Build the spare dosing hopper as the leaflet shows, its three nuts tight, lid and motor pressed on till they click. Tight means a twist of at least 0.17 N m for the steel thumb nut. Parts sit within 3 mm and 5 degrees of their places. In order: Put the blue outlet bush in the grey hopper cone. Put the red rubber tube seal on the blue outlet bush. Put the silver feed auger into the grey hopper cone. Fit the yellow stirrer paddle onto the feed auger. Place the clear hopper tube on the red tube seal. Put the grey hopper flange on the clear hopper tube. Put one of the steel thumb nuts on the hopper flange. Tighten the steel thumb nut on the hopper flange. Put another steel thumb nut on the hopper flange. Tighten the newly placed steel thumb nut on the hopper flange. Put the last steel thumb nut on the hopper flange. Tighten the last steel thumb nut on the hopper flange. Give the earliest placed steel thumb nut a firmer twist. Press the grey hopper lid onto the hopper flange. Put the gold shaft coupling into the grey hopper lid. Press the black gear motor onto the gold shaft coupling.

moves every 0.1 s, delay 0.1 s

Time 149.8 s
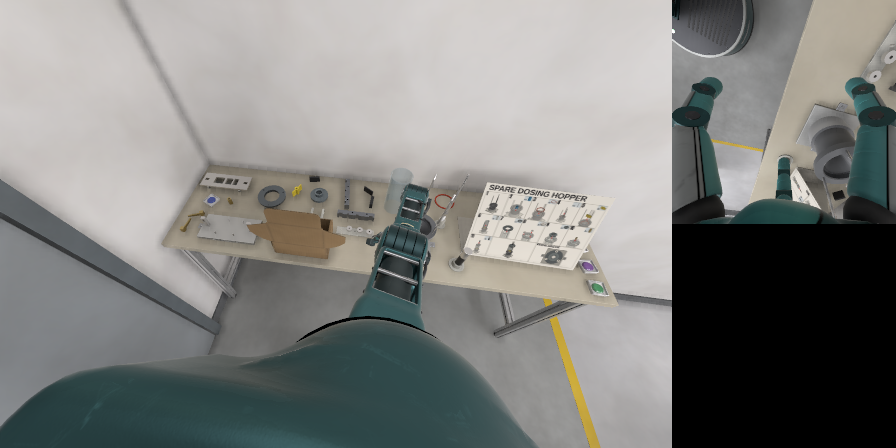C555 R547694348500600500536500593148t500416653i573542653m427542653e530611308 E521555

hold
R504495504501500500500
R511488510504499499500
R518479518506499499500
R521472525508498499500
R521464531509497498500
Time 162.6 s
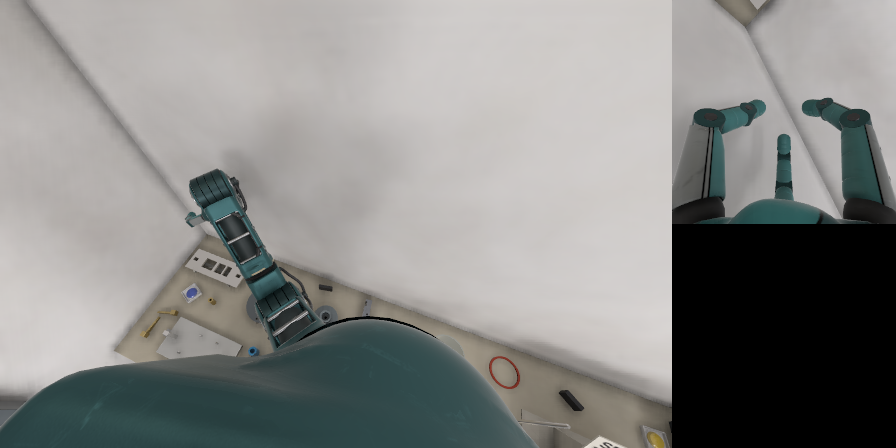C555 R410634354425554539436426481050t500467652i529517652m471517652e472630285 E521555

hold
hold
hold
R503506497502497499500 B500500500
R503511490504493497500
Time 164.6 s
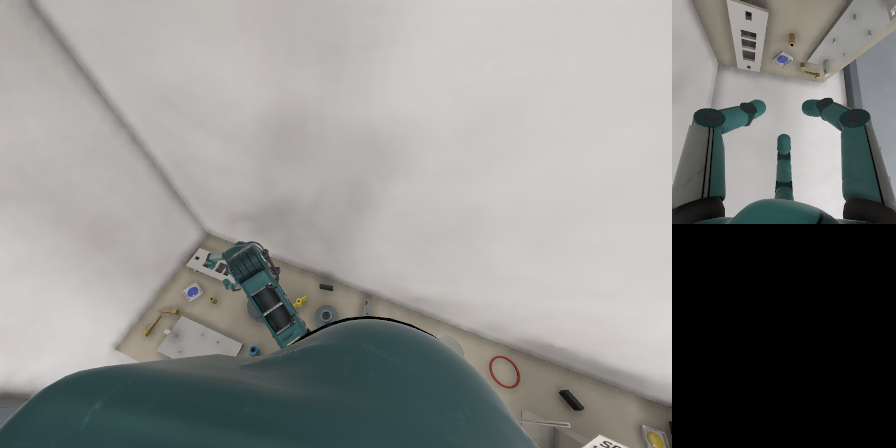C555 R421668323429570507460468414050t500467652i529517652m471517652e492647256 E521555

R507524479508485493500
R507523479508485493500
R507523478508485494500
R508523478508485494500
R508523478508485493500
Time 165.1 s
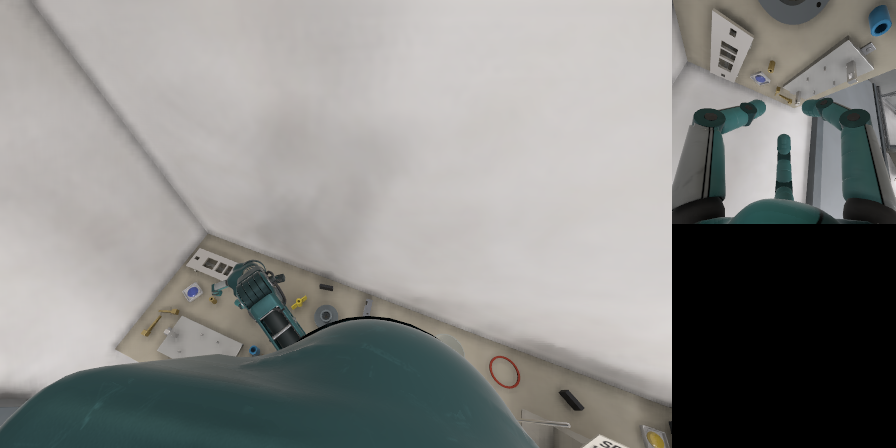C555 R425681312438579499483485403050t500467652i529517652m471517652e500648247 E521555

R507523479508485493500
R507523479508485494500
R507523478507485494500
R508523478507484493500
R508523478508484493500
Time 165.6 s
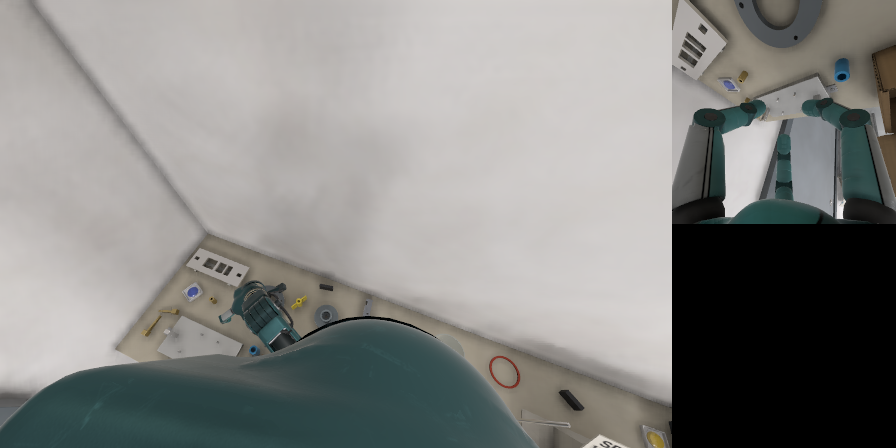C555 R429694300449586495510500401050t500467652i529517652m471517652e507649239 E521555

R508523479508485494500
R508523478508485494500
R507522479507485494500
R508522480507485494500
R507520481507486495500
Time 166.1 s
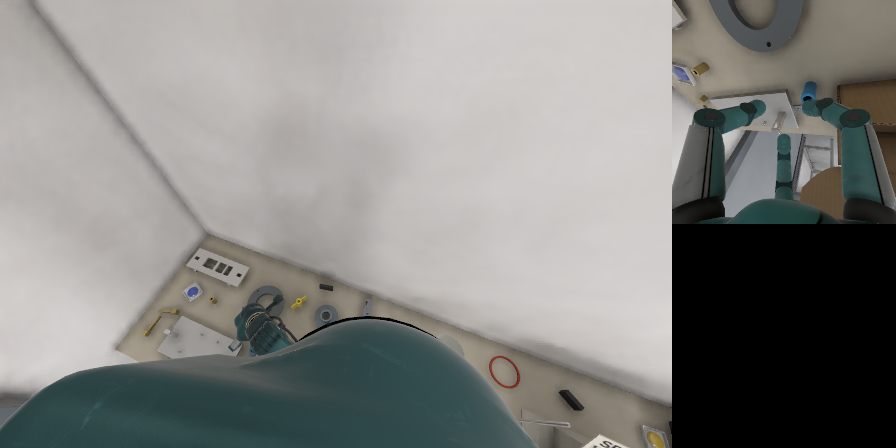C555 R433706289462592495539511408050t500467652i529517652m471517652e514648234 E521555

R506516485505489496500
R504511489503492497500
R502506494
R501502498500498500500
hold
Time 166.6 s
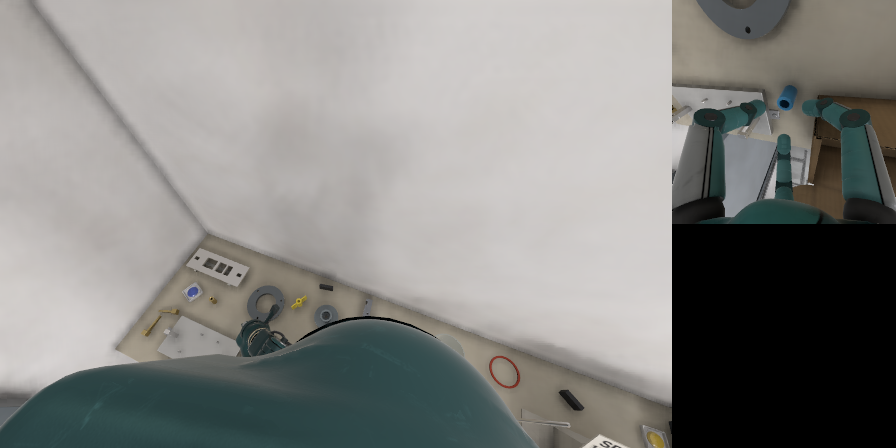C555 R436714282469595497555515418050t500467652i529517652m471517652e517647233 E521555

R500500500500500500500
hold
R500500500
R500501501
R500511502
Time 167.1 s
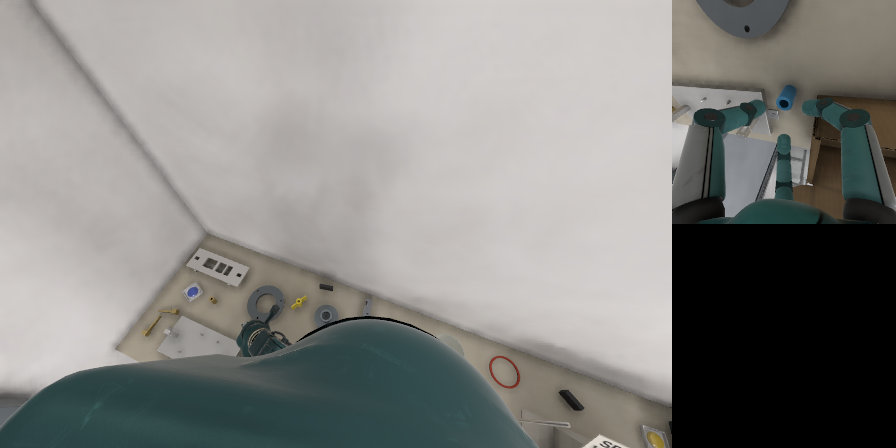C555 R437714282469595497555515418050t500467652i529517652m471517652e517647233 E521555

R500522502
R500526501
R501523501
R500514500501500500500
R500505500
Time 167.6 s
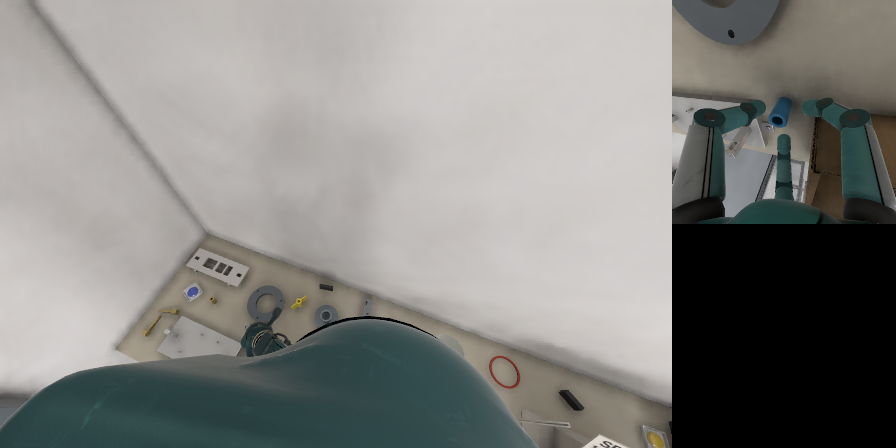C555 R437724282469595497556515418050t500467652i529517652m471517652e515648234 E521555

hold
hold
Rt500512500m509495501
hold
Rm510494500
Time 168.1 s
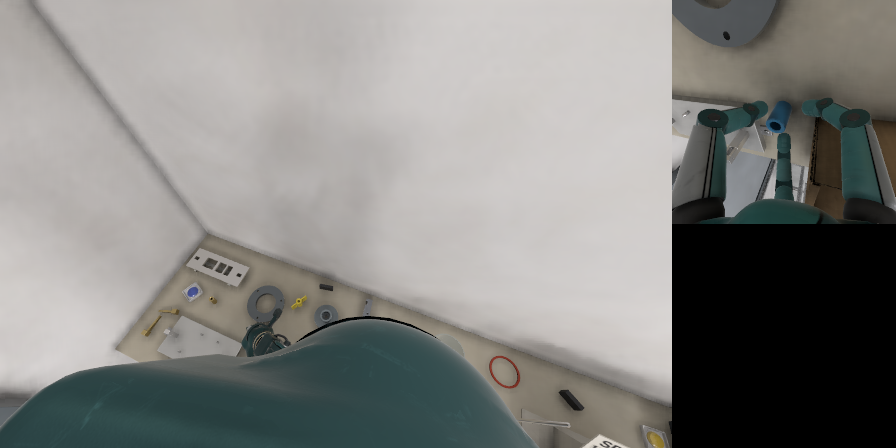C555 R437725282469595498556516418043t500473653i529517652m475514653e514648235 E521555

Rm509495499
Rm510494499
Rt500502500m512493498
Rt500504499m513492496
Rt500507498m516491493
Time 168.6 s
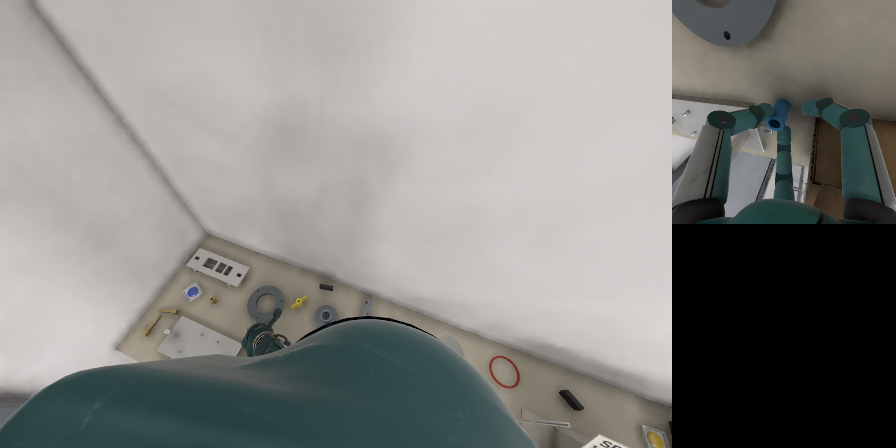C555 R436725282469595498555516418034t500475654i529517652m484509654e514648235 E521555

Rt500511496m515491491
Rt500515494m513492492
hold
hold
R500489500
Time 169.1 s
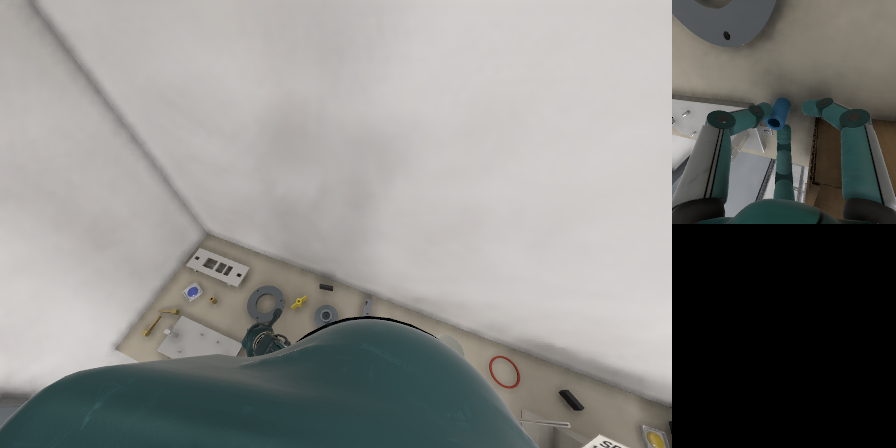C555 R437725282469595498556516418033t500475654i529517652m486508653e515648235 E521555

R500477501
R500467506500502499500
R502463511501503499500
R502457516502505498500
R503454520502506498500
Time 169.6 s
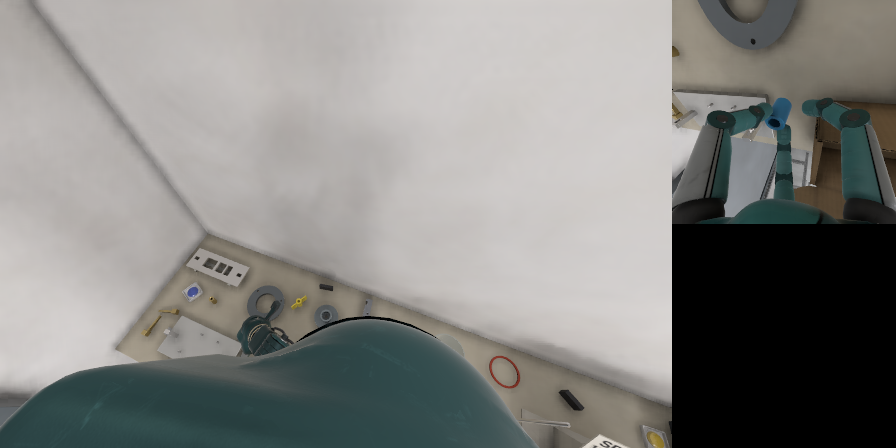C555 R437710286470595499553516417033t500475654i529517652m486508653e516647233 E521555

R503451523502507498500
R504452524502507497500
R503452525502508497500
R504453526503508497500
R504453526503508496500
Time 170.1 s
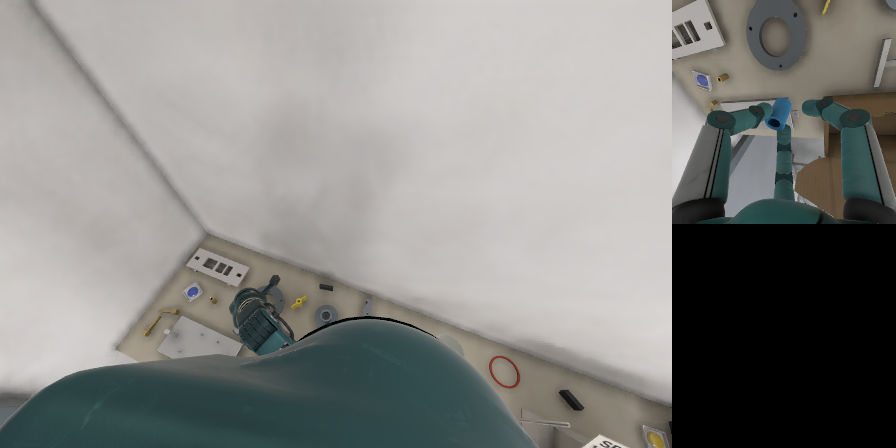C555 R439685298474596507542518411033t500475654i529517652m486508653e511648236 E521555

R504454527503509496500
R503454528504509496500
R502455529505509496500
R500455529505509495500
R499455529504509495500
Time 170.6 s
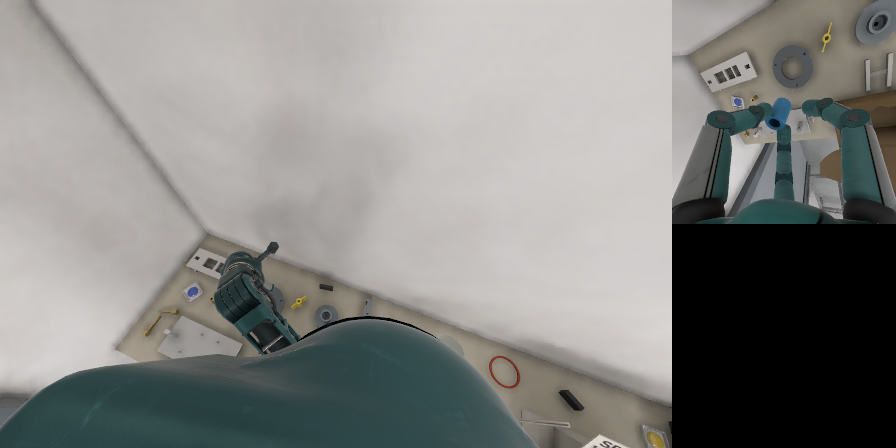C555 R441660313483597518529522407033t500475654i529517652m486508653e497648249 E521555

R498454528504509496500
R499454527505509496500
R502454526505510497500
R505453524505512498500
R511453522505513499500
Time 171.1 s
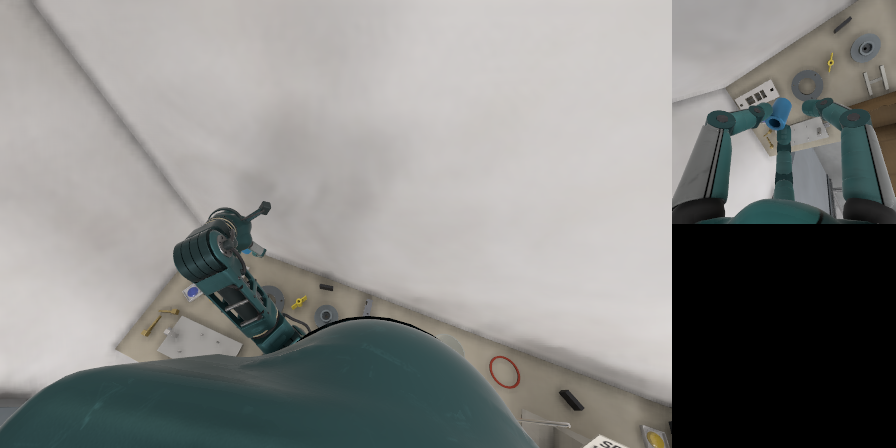C555 R442636328493596528513528405033t500475654i529517652m486508653e478641267 E521555

R518456521505514500500
R526463520504515501500
R531470517504515502500
R530480513504513502500
R524489508503509502500
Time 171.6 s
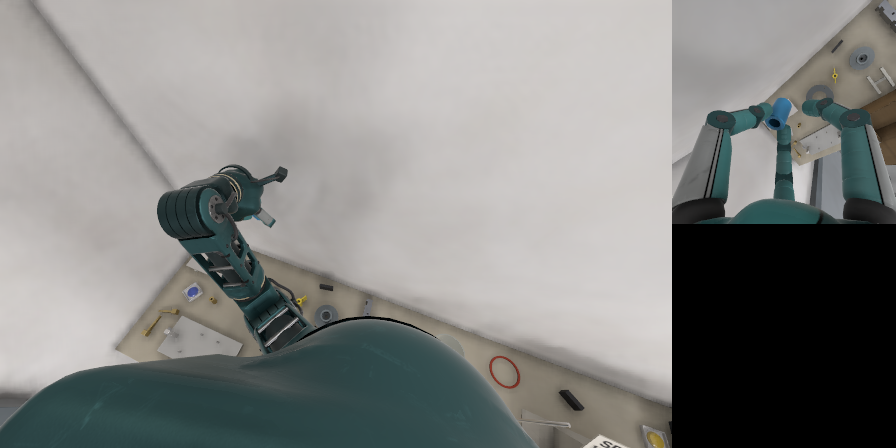C555 R454616338499593536488536407033t500475654i529517652m486508653e468630282 E521555

R513495504501505501500
R504498501
hold
hold
hold
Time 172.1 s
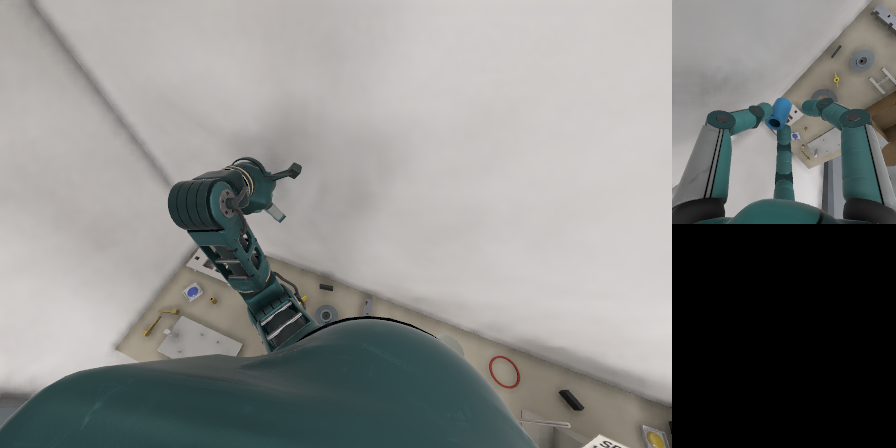C555 R459614340500593537482537409033t500475654i529517652m486508653e469629285 E521555

hold
B494500500
B484500500
B472500500
B462500500
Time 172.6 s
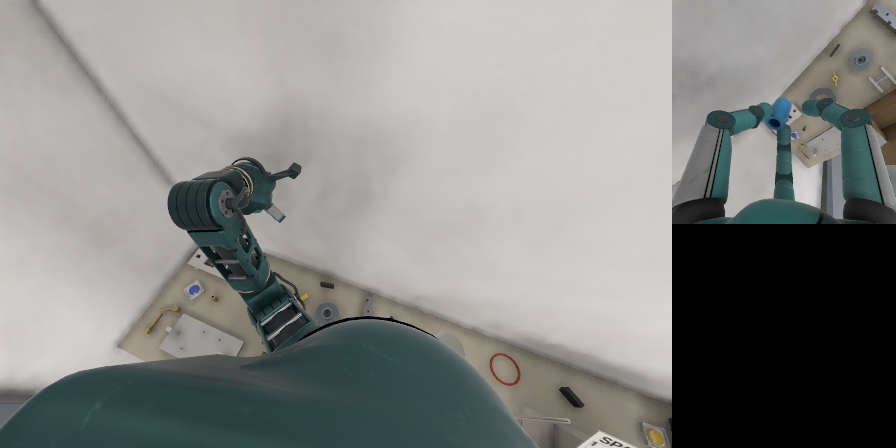C555 R458615339500593537482536409033t500475654i529517652m486508653e469629284 E521555

B452500501
B444500501
B438500501
B434500501
B432500501
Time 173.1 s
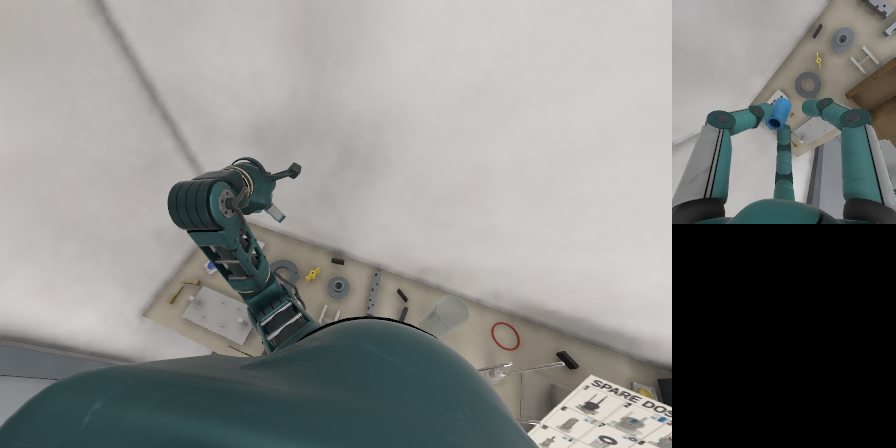C555 R459614340500593537482537409033t500475654i529517652m486508653e471629288 E521555

B432500501
B434500501
B439500501
B446500501
R501501503500500500500 B453500501
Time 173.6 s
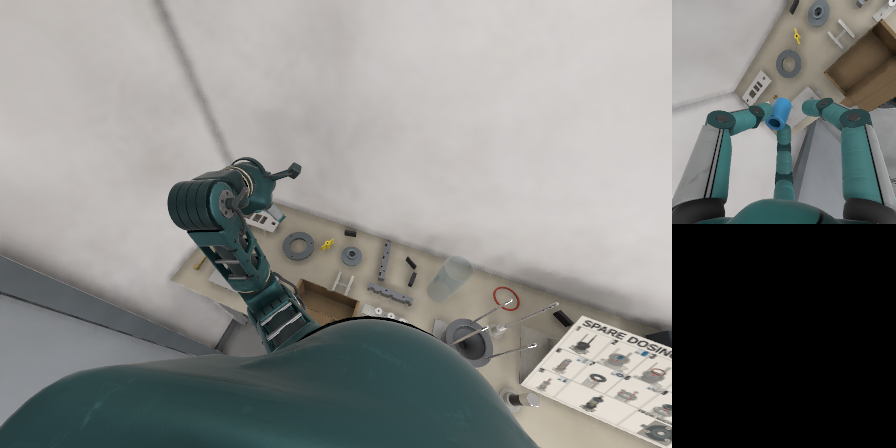C555 R459614340501593538482537409033t500475654i529517652m486508653e471629288 E521555

B463500500
B474500500
B485500500
R502501503
hold
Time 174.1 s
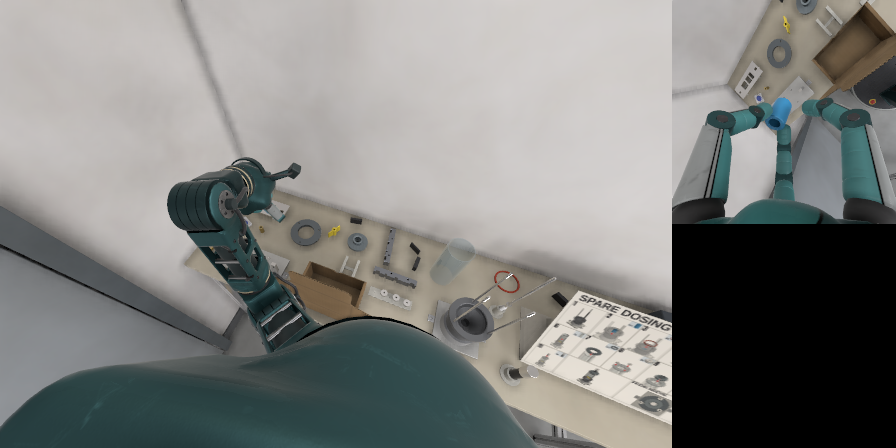C555 R459614340501593538482537409033t500475654i529517652m486508653e470629286 E521555

hold
hold
hold
hold
R512503499500503500500
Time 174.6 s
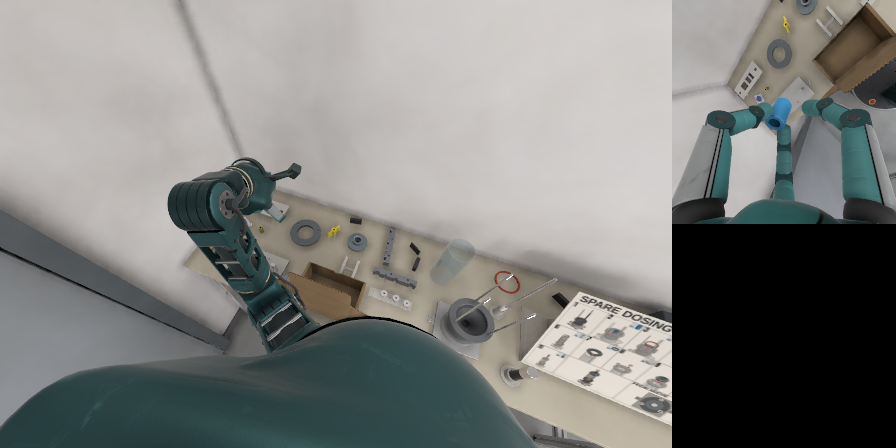C555 R459614340501593538482537409033t500475654i529517652m486508653e469629284 E521555

R526507501500506500500
R540510502499510501500
R548512501499512501500
R552513500499513500500
R553512499499514500500
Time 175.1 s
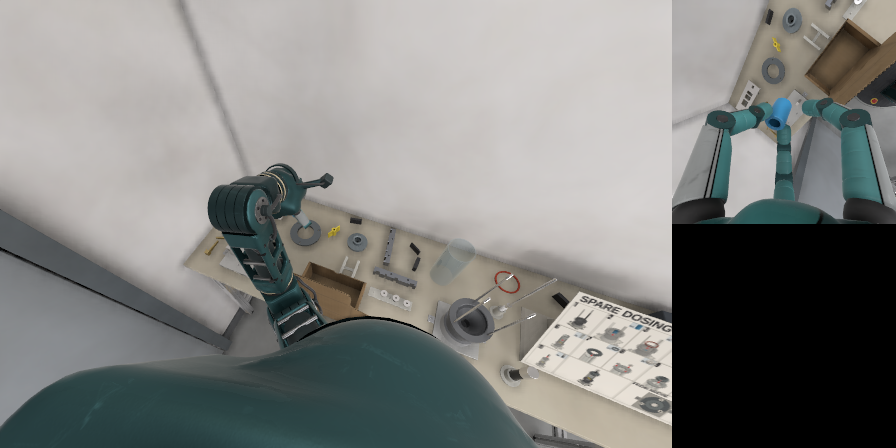C555 R476619340505593536468536412033t500475654i529517652m486508653e477633284 E521555

R553511499499514500500
R554512498498514500500
R554511498498514501500
R554510496498514501500
R554509494498514501500
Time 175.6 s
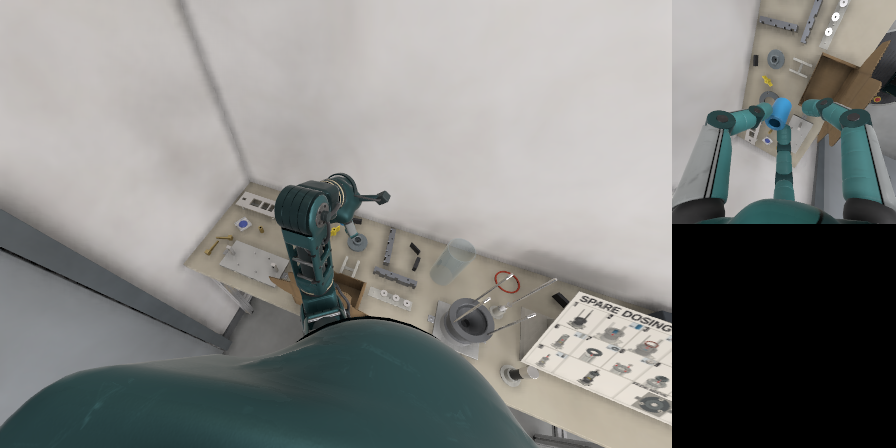C555 R505625339512594531446532422033t500475654i529517652m486508653e493637283 E521555

R554508492498513502500
R553507490499513502500
R553506487499513502500
R552504485500512503500
R552503482501512503500
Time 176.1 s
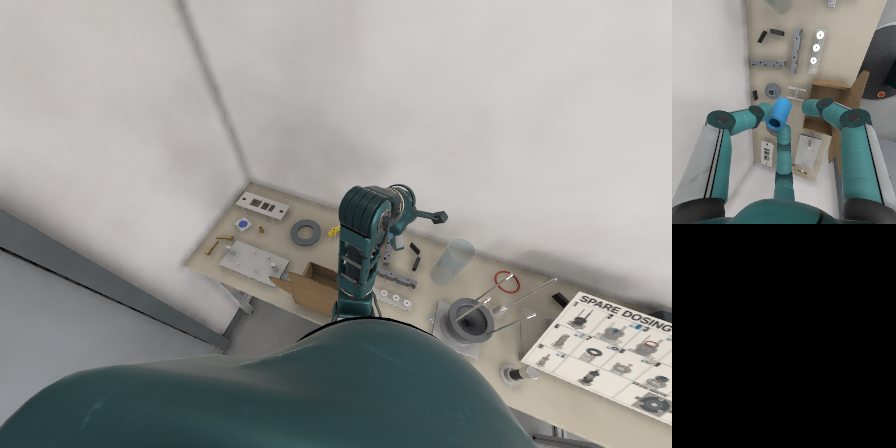C555 R534629334514596525428527437033t500475654i529517652m486508653e507639282 E521555

R551503479501512503500
R550502477501512503500
R549501475502511503500
R548500474503511502500
R548499472504511502500
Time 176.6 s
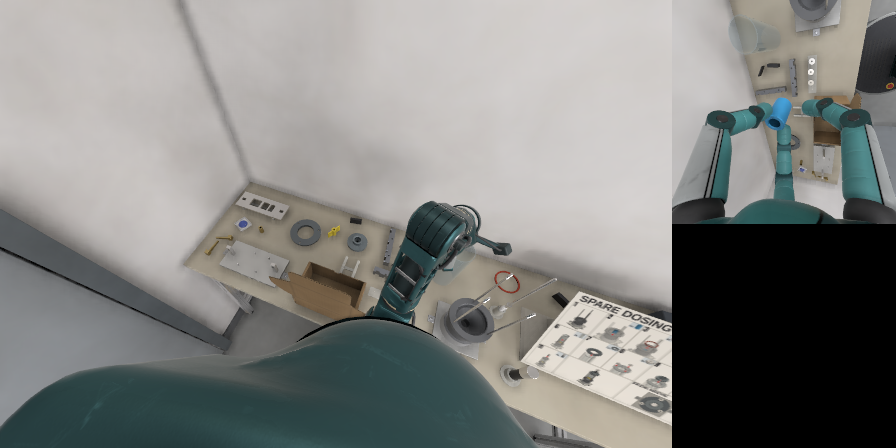C555 R560630322513596525414524454033t500475654i529517652m486508653e522639277 E521555

R548499471504511503500
R547499471503511503500
R547500472503511503500
R547501472504511503500
R546504472504511503500
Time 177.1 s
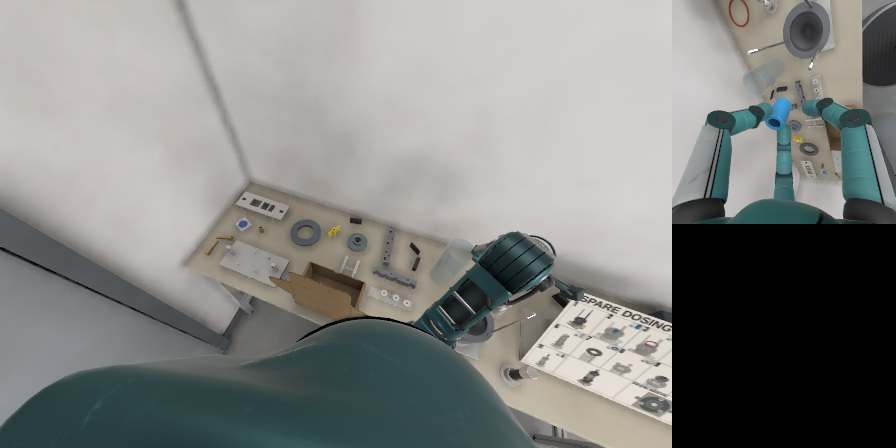C555 R586630307513595529406520474033t500475654i529517652m486508653e536638269 E521555

R540511475503511503500
R531519481503509502500
R517523489502505501500
R505522497
R499515501
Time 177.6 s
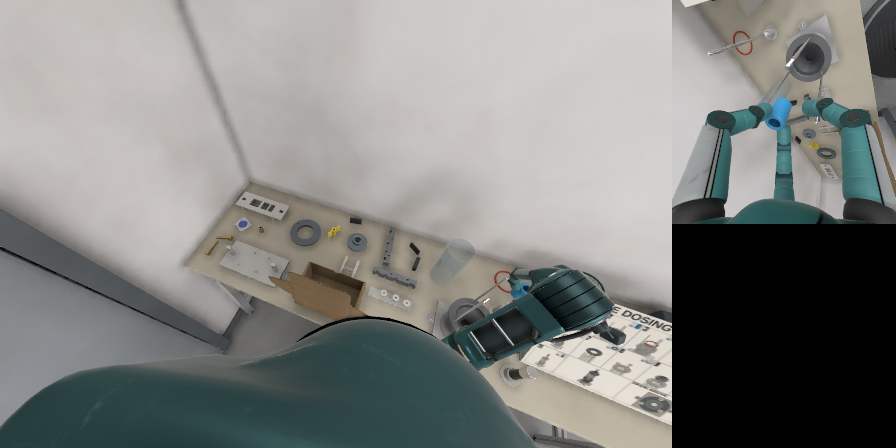C555 R602638297512594532402516488033t500475654i529517652m486508653e541638260 E521555

R498506501
hold
hold
Rt500505498i511507500m501500498
Rt500507497i520512502
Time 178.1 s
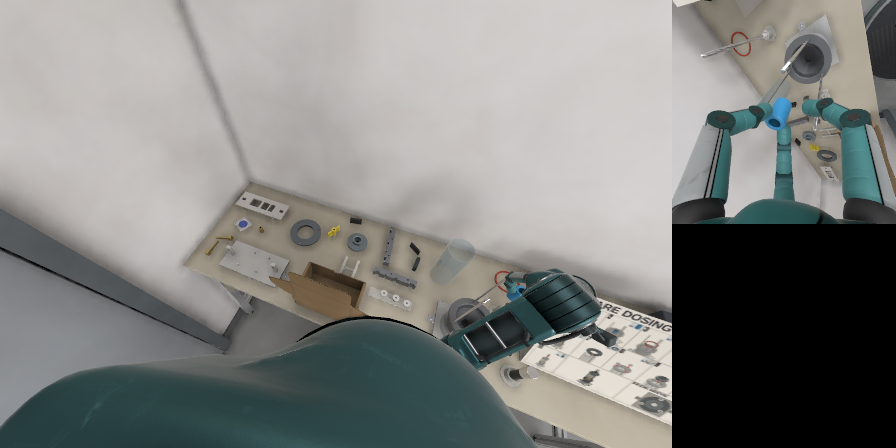C555 R602641297513594532402517489034t500475654i529517652m485508653e538640258 E521555

Rt500510496i520512501m503498496
Rt500512496i518510500m507496496
Rt500512496i514508500m511494495
Ri510506500m515492495
Ri508505500m514492496
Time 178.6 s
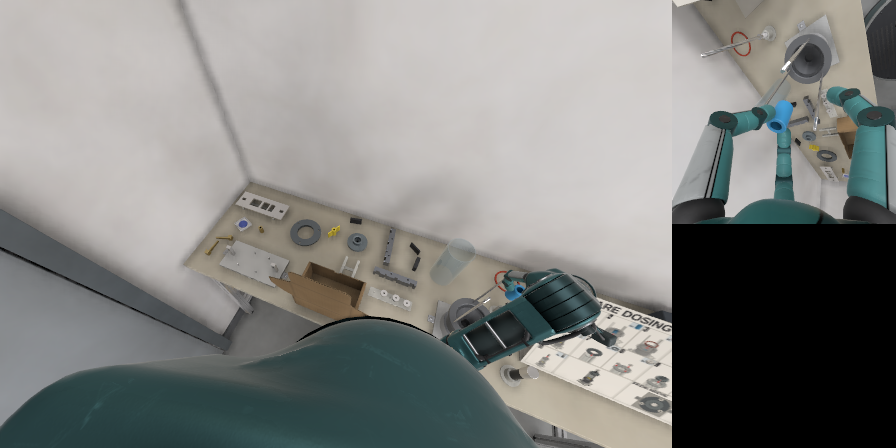C555 R602641297513594532402517488055t500480652i557533654m481511653e538640258 E521555

Rt500508497i508504499
hold
hold
R500512501
R501525502
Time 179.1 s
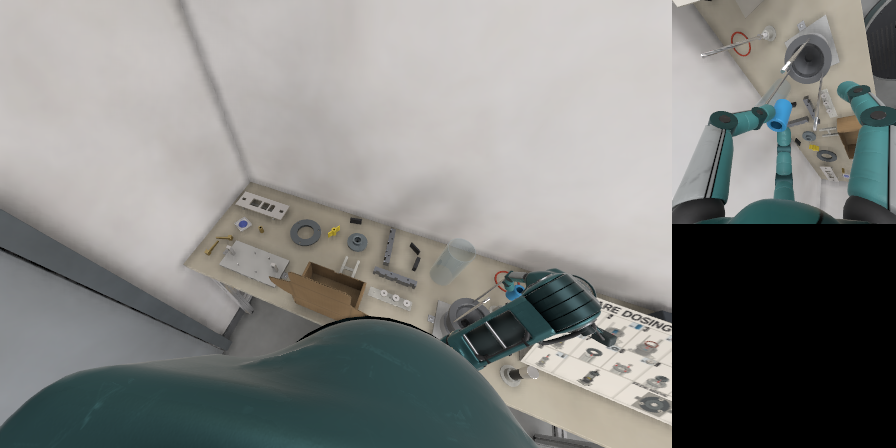C555 R602641297513594532402517488062t500479652i566538653m482511655e538640258 E521555

R500534501
R500537500
R500539500
R500539500
R499539500
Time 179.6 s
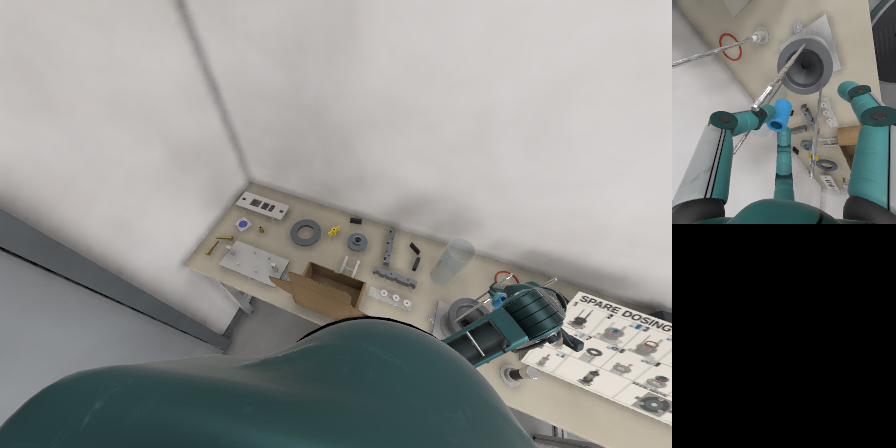C555 R602660298512594532402517488062t500479652i566538653m482511655e528644254 E521555

R499539500
R500539500
R500539499
R500539499500501500500
R500539499
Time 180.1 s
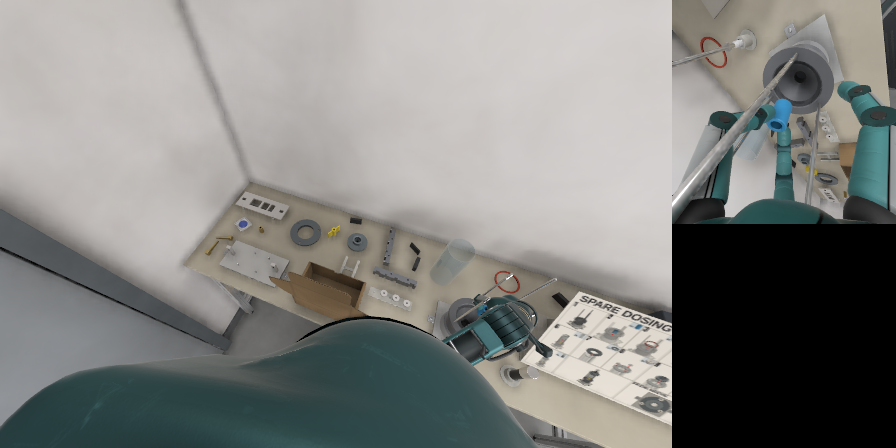C555 R602681298512594532402517488062t500479652i566538653m482511655e520647250 E521555

R500538500
R500536500
R500529500
R500520500
R500516500
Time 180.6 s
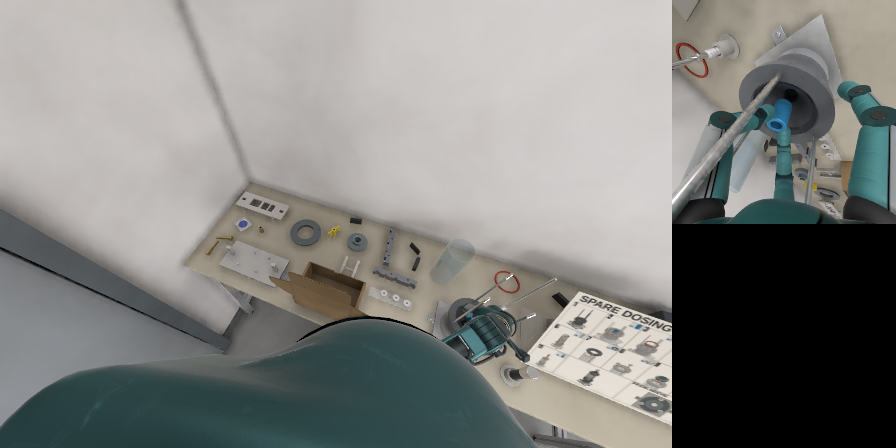C555 R602699298512594532402517489062t500479652i566538653m482511655e518647249 E521555

R500514500
R500513500
R500512500
R500508500
hold
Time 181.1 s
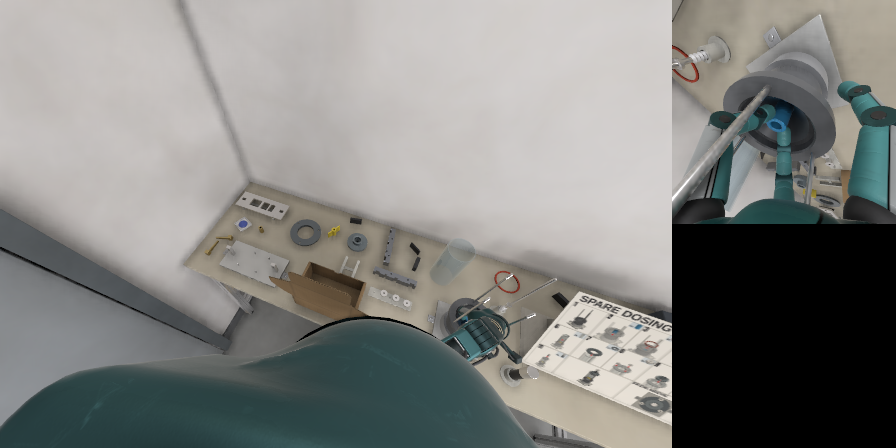C555 R601706298512594532402517489062t500479652i566538653m482511655e518647249 E521555

hold
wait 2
Rt500495500i505503500m498501500
Rt500491500m496502500
Rt500490499i505503499m495503500
Rt500495500
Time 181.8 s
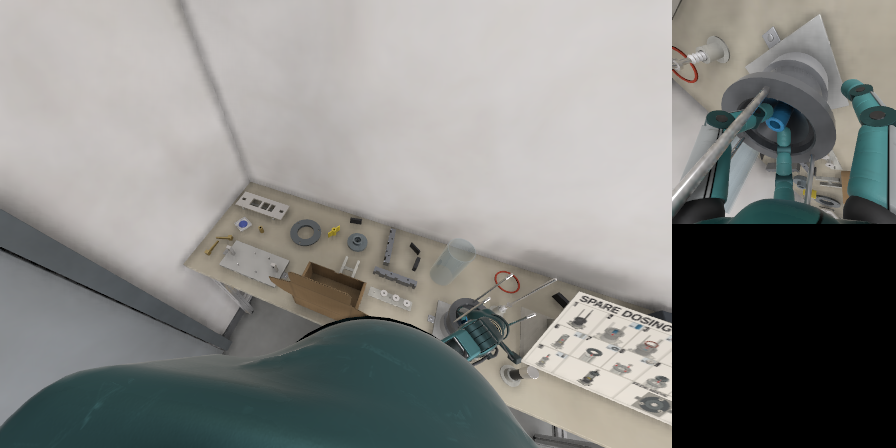C555 R602706298513594532402517489070t500474653i570540653m480511655e518647249 E521555

Rt500502500m499500499
Rt500507501i501501500m501499499
Rt500508501
Rt500503500m501500499
Rt500499500
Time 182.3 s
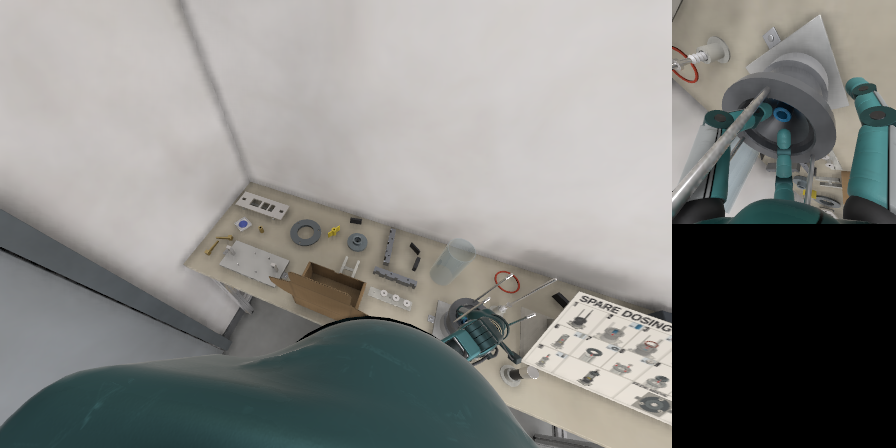C555 R602706298513594532402517489072t500476653i573542652m478513654e518647249 E521555

Rm500500499
Rt500498500
hold
R500499500
R501492500
R501485500
R501480500500499499500
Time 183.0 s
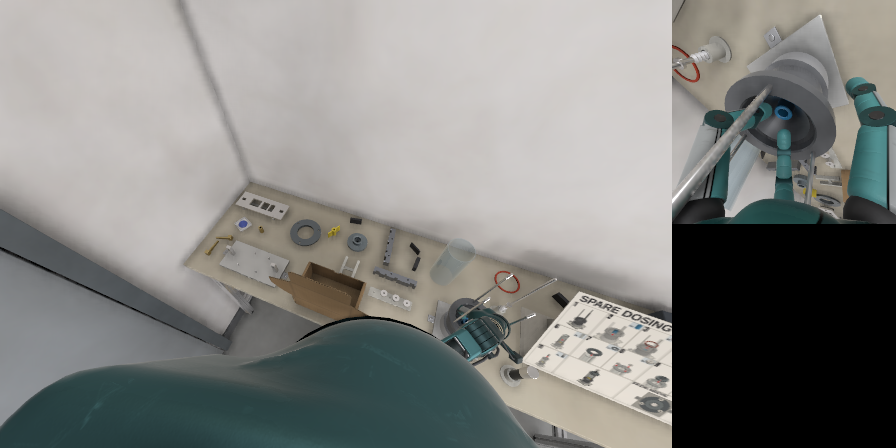C555 R602704298513594532402517489073t500475653i573542652m478512653e518647249 E521555

R500477500
R500469500
R500462500
R500457500
R500455500
